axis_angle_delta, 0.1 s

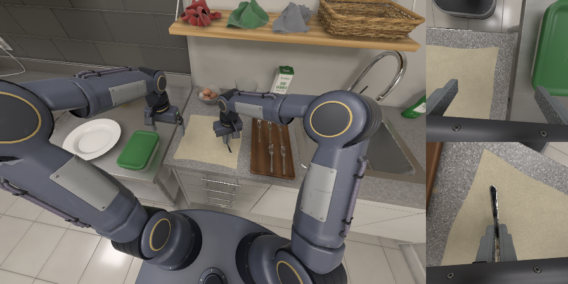R 469 40 73, 1 0 -100, -50 87 -1, 5. L 409 274 157, 0 0 -100, -1 100 0, 110. Base. Head 11 54. Camera 45 17 636, 58 12 -81, 20 -98 0

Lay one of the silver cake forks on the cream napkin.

right position: 0.0 -0.1 0.0; gripper: 0.0
left position: 0.3 -1.6 0.0; rotation: -0.06 -0.06 -1.00 0.4
base: -0.1 1.1 0.3
